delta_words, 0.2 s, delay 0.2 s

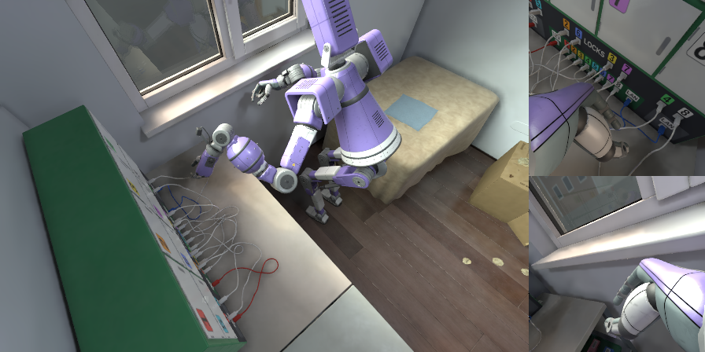R -100 833 975, -56 54 -63, -75 0 67, 12, tips 15 28 124, 15 66 125, 6 44 74, -10 41 66. L -353 828 580, -69 65 31, 10 -34 94, 12, tips 15 -27 125, 15 -66 125, 6 -43 74, -10 -40 66. Base. Camera 1006, -6 84 54, 100 7 0

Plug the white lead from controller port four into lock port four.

R right 0 close 1t500499500i500500500m500500500r500500500 L right 19 up 2 away 7 cw 3 open 1t500500500i500500500m500500500r500500499 B500500500
